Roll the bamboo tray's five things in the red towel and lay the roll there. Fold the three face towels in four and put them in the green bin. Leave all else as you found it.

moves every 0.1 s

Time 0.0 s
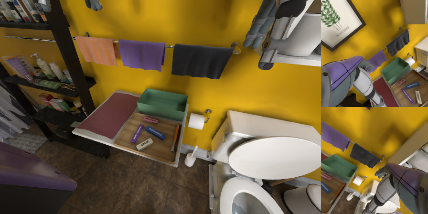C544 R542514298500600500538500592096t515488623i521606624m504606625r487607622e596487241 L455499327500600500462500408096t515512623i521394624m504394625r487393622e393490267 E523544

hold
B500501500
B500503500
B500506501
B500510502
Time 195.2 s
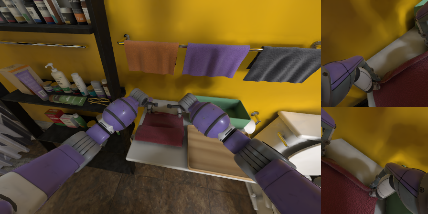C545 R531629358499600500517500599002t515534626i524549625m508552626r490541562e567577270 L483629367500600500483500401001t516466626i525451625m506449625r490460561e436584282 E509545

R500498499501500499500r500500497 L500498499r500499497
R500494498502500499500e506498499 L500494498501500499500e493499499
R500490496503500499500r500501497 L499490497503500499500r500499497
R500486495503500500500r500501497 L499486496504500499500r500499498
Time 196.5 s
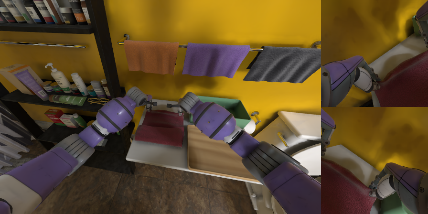C545 R529621359501600507516493598001t515534626i524549625m508552626r490544555e571578272 L481622368501600507484507402001t516466626i525451625m505450625r490457556e430585283 E509545

R498487488504500499500 L497487488504500499500
R497483483505500499500 L497483483505500499500
R496481480506499499500 L496482479506500499500
R496482478507500499500 L496481477507500499500
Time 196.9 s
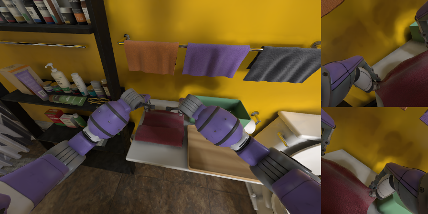C545 R528615353502599514516486598001t515534626i524549625m508552626r490544555e576579268 L480615362502599514484514402001t516466626i525451625m505450625r490457556e424587278 E509545

R495484476507500499500e513503489 L495483475507500499500
R495486474506500499500 L494486474506500499500
R495489473506500499500 L494489473506501499500
R494492473507500499500 L495492472507500499500t501477492
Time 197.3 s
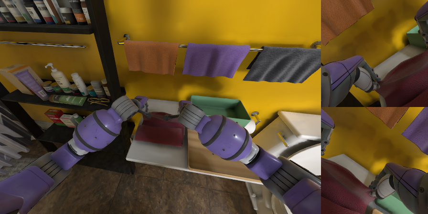C545 R526609342504597525516475595001t515535626i524549625m508552626r490544555e581581263 L477609350504597525484525405001t516466626i525450625m505450625r490457556e416589269 E509545

R494495472507500499500 L494495471507500499500e481503476
R494498470507500498500 L494499469507500499500e480502474
R495502470506500498500 L494502470507500499500
R495505471506500499500 L495505471507500499500
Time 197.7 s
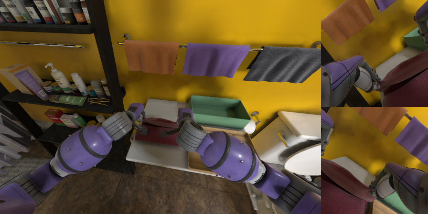C545 R523608329506594535515465592001t515535626i524549625m508552626r490544555e583586256 L475608337506593535485536408001t516466625i525450625m505450625r490457556e408591258 E509545

R495508473507500499500e504508483 L495507473506500499500
R495510475507500499500 L496510474506500499500
R495511476507500499500 L495512477507500499500
R496513477506500499500 L496514478507500499500
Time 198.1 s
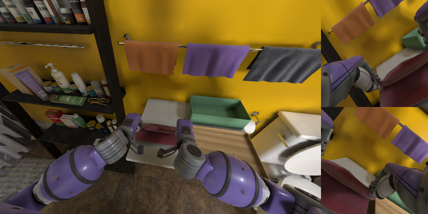C545 R521612319507589544514455588001t514535626i524549625m508552626r490544555e585590248 L473612327507589544486545412000t516465625i525450625m505450625r490457556e403592245 E509545

R496514479506500498500 L496513479507500499500
R497513482506500499500 L497513481506500499500
R497513483506500499500e501506487 L497513483505500499500
R498513485505500499500e501505490 L498514485505500499500
